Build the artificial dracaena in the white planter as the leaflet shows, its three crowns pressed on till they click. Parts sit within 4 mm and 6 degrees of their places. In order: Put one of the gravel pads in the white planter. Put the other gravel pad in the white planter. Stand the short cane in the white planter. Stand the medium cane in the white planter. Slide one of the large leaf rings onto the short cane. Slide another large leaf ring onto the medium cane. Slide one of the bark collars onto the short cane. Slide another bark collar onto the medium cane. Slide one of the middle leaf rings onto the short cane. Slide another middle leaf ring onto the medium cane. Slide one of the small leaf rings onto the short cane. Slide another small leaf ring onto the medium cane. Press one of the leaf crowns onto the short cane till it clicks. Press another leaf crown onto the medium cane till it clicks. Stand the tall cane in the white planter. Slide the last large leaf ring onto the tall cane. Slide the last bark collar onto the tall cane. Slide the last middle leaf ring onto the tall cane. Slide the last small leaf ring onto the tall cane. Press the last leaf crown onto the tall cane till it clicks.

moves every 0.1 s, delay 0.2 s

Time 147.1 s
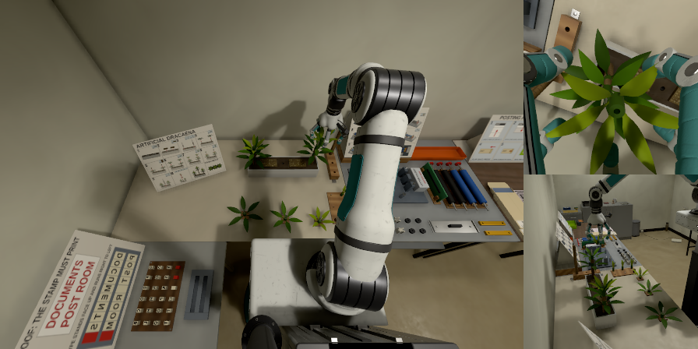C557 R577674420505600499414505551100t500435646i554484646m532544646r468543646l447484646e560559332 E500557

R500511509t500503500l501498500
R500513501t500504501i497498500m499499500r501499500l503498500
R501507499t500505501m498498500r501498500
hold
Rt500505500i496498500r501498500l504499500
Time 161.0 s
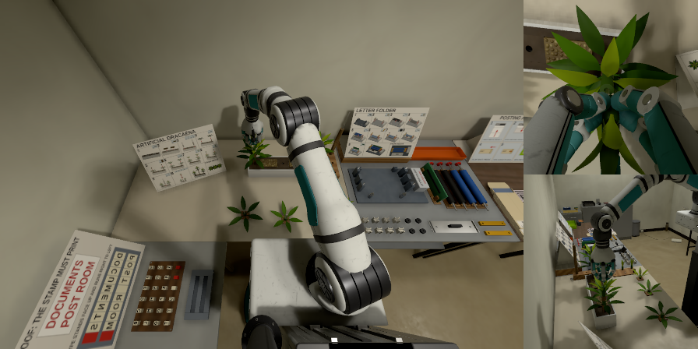C557 R491692427499600500432499574011t500487646i513496646m508511646r492511646l487496646e522582342 E500557

hold
R503504500
R504508501501500499500
R503509500
R501507499
R501506498
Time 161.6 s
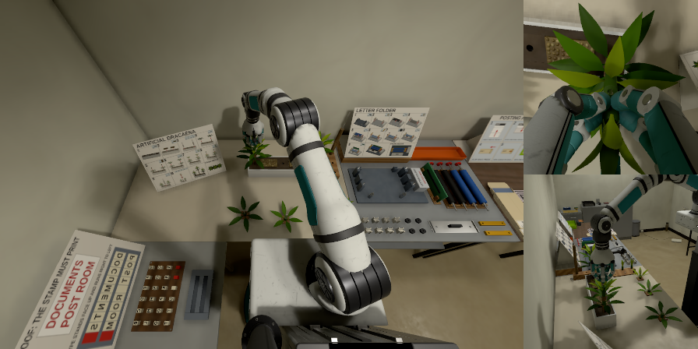C557 R492695428500600501432499574011t500487646i513496646m508511646r492511646l487496646e522583342 E500557

R502506498
R502504499t501506497i492503496r506493495l509502495
R501501499
hold
hold
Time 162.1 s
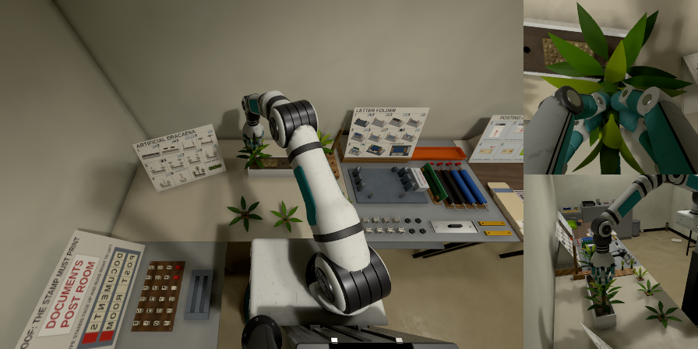C557 R492698428500600501432500574011t500487646i513496646m508511646r492511646l487496646e522585343 E500557

R501501499
R501505499
R502506499
R502505498
R501507498t501508496i491503495m494491494r506492495l510503494
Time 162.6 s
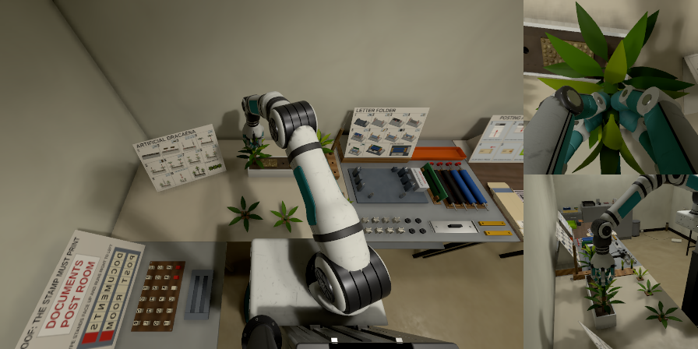C557 R492699428500600501432499574011t500487646i513496646m508511646r492511646l487496646e522586343 E500557

R501508498t501508495i490504494m493490493r507491494l511504493
R502508498t501509495i489504494m492489493r508490493l512504493
R502507498t501509495i489504494
R502503498t501509495m493489493
R501499497t501509495
R501496498
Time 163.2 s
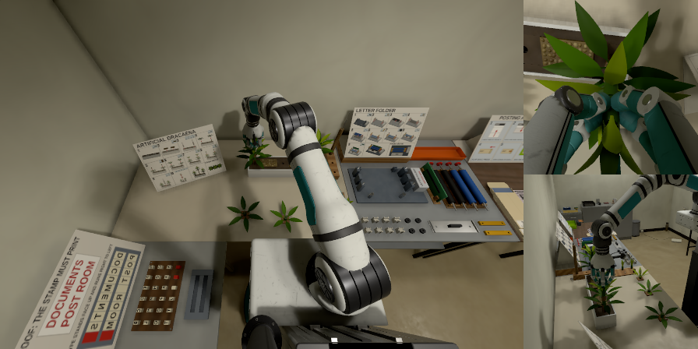C557 R492700429500600501432499574011t500487646i513496646m508511646r492511646l488496646e521587344 E500557

R501493498
R502493498t501506497i492503496m495492495r505493496l508502496
Rt501506497
Rt501506497
Rt501507496l508503495
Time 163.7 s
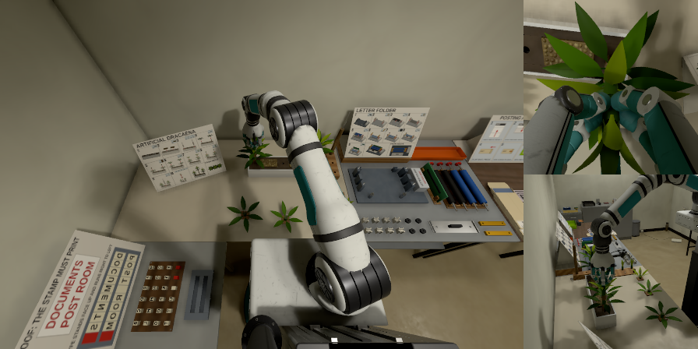C557 R492698427500600501432500574011t500487646i513496646m508511646r492511646l487496646e522585343 E500557

hold
R501501499
R501504499t501505498i494502497m496494497r504495497l506502497
Rt500502499i498501499m499498499r501498499l502501499
Rt500499500i501500500m500500499r500501500l499500500
R501500498m500500499
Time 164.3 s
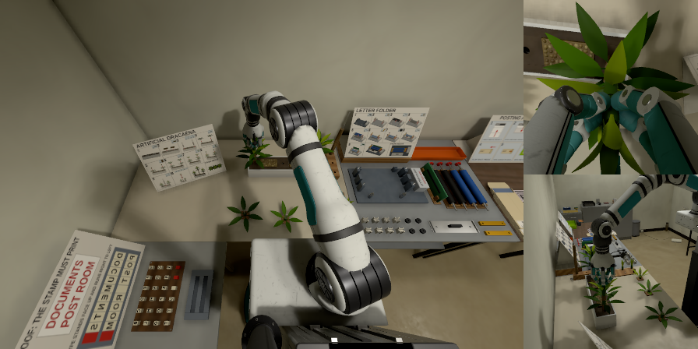C557 R492699428500600501432500574012t500487646i513496646m508511646r492511646l487496646e522586343 E500557

Rt500499500i501500500m500501500r500501500l499500500
Rm501501500r499501500
Rt500497500i503499500m502502500r498502500l497499500
Rt500494500i506498500m504505500r496505500l495498500
Ri505498500m503504500r497504500
hold
Rl498499500
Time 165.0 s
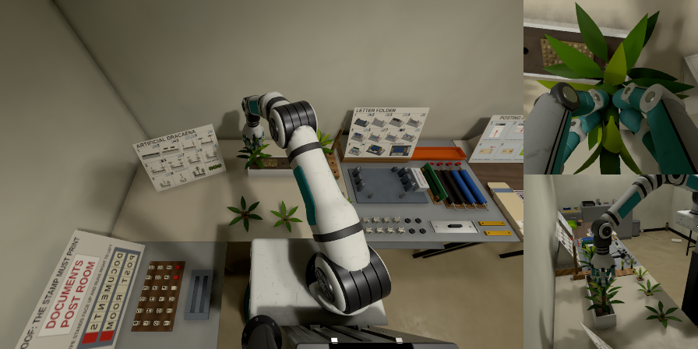C557 R492700427500600501432500574020t500482647i517495646m511514646r489515647l483495646e522586343 E500557

hold
hold
R501492499t500496500i503499500m502503500r498503500l497499500
R501485499t500493500i507498500m504506500r496506500l493498500
R501482499t500490500i510497500m506508500r494508500l491497500
R501483499t500490500i511497500m506509500r494509500l489497500
